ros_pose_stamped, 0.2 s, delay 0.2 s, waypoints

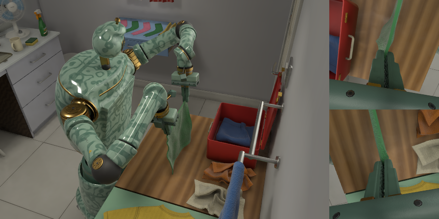R 444 -142 252, 10 24 -97, 99 -3 10, 4. L 453 80 254, 8 -17 -98, -100 1 -9, 3. Base. Camera 752 -948 1026, -29 74 -61, 94 34 -4
right_pose: {position: {x: 0.4439, y: -0.1423, z: 0.2516}, orientation: {x: -0.708, y: -0.694, z: -0.121, w: 0.051}}
right_gripper: {position: 0.0035}
left_pose: {position: {x: 0.4529, y: 0.0796, z: 0.2540}, orientation: {x: 0.697, y: -0.710, z: 0.092, w: 0.031}}
left_gripper: {position: 0.0029}
base: {forward: 0.0000, left: 0.0000, turn_left: 0.000}

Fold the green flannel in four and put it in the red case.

right_pose: {position: {x: 0.4443, y: -0.1612, z: 0.2756}, orientation: {x: -0.708, y: -0.694, z: -0.120, w: 0.051}}
right_gripper: {position: 0.0018}
left_pose: {position: {x: 0.4514, y: 0.0599, z: 0.2780}, orientation: {x: 0.697, y: -0.710, z: 0.094, w: 0.030}}
left_gripper: {position: 0.0012}
base: {forward: -0.0004, left: 0.0000, turn_left: 0.000}
